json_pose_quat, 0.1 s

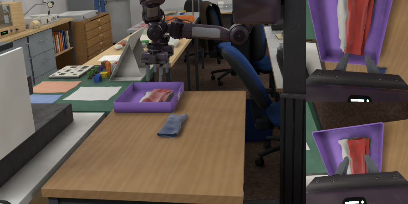R 557 -38 136, 7 3 -100, -95 -29 -8, 47. L 498 129 137, 8 3 -100, -95 -29 -8, 47. Base. Camera -524 1799 618, 51 -81 -29, -86 -51 -7
{"right": {"position": [0.557, -0.038, 0.136], "rotation": [0.034, -0.803, 0.594, -0.021], "gripper": 0.047}, "left": {"position": [0.498, 0.129, 0.137], "rotation": [0.033, -0.802, 0.596, -0.023], "gripper": 0.047}, "base": [0.000, 0.000, 0.000]}

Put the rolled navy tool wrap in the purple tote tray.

{"right": {"position": [0.557, -0.039, 0.136]}, "left": {"position": [0.496, 0.130, 0.137]}}
